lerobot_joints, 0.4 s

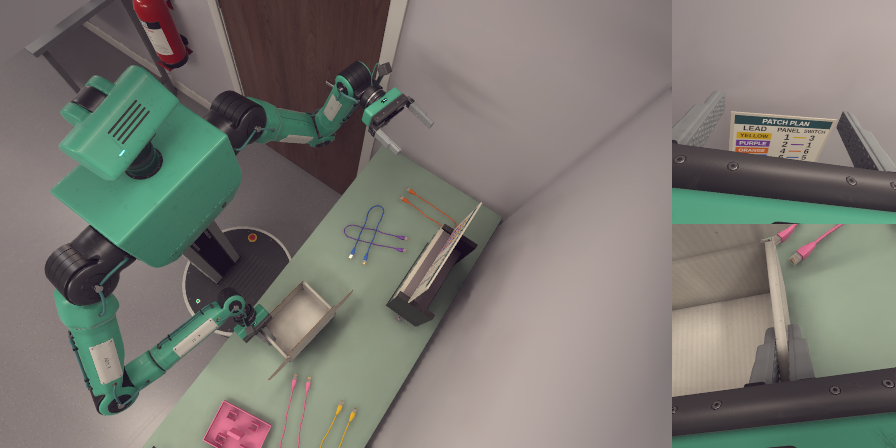R joints 19 36 -79 119 -20 -85 -91, 411 -131 76, 70 -10 -71, -13 -99 0, 9. L joints 9 38 46 139 -113 75 5, 462 452 613, 98 -19 -7, -19 -98 4, 110. Torso joints 839. Base. Camera 596 -108 1396, -18 31 -93, 81 58 4
{"right_j1.pos": 18.6, "right_j2.pos": 36.3, "right_j3.pos": -78.5, "right_j4.pos": 118.9, "right_j5.pos": -19.8, "right_j6.pos": -84.9, "right_j7.pos": -90.6, "right_grip.pos": 8, "left_j1.pos": 9.0, "left_j2.pos": 38.4, "left_j3.pos": 46.4, "left_j4.pos": 139.1, "left_j5.pos": -113.1, "left_j6.pos": 75.3, "left_j7.pos": 4.6, "left_grip.pos": 100, "t1.pos": 839.4, "forward.pos": 0.0, "left.pos": 0.0, "turn_left.pos": 0.0}

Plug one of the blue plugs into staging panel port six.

{"right_j1.pos": 17.9, "right_j2.pos": 41.5, "right_j3.pos": -77.8, "right_j4.pos": 120.6, "right_j5.pos": -19.5, "right_j6.pos": -81.3, "right_j7.pos": -89.0, "right_grip.pos": 27, "left_j1.pos": 9.0, "left_j2.pos": 38.4, "left_j3.pos": 46.3, "left_j4.pos": 139.1, "left_j5.pos": -113.2, "left_j6.pos": 75.3, "left_j7.pos": 4.6, "left_grip.pos": 100, "t1.pos": 839.4, "forward.pos": 0.0, "left.pos": 0.0, "turn_left.pos": 0.0}
